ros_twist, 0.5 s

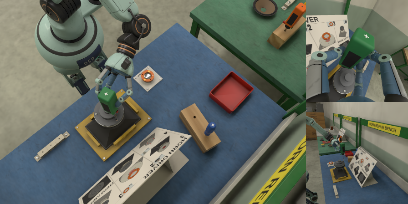R 440 -155 1166, 35 -88 -33, -94 -35 -5, 33, tips 0 -39 146, 13 13 143, -9 13 141. Base. Camera 769 -290 1909, -27 29 -92, 71 70 1

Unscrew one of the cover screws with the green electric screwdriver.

twist: {linear: {x: -0.002, y: -0.001, z: 0.056}, angular: {x: 0.00, y: 0.00, z: 0.00}}
gripper: {position: 0.018}
thumb: {thumb_x: 0.000, thumb_y: 0.000, thumb_z: 0.000}
index: {index_x: 0.002, index_y: 0.001, index_z: 0.002}
middle: {middle_x: 0.002, middle_y: -0.002, middle_z: -0.002}
cmd_vel: {linear: {x: 0.000, y: 0.000}, angular: {z: 0.000}}
